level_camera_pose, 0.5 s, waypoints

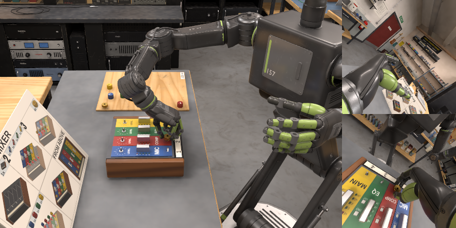R 0 686 907, 0 100 1, 100 0 1, 18, tips 15 31 124, 24 63 125, 6 63 125, -10 43 56, -22 42 51. L 201 363 557, -96 -9 28, 26 13 96, 96, tips 15 12 123, 21 -106 124, 4 -106 125, -13 -107 122, -28 -104 102. Base. Camera 782, 1 55 83, 100 -2 0
R500671477500600501600500501018t500500500i500500500m500500500r500500500l500500500 L550591389404491528526513596096t500500500i500500500m500500500r500500500l500500500 B500500500

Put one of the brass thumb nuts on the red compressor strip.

R500672477501600501569500428002t501515496i499494498m500495498
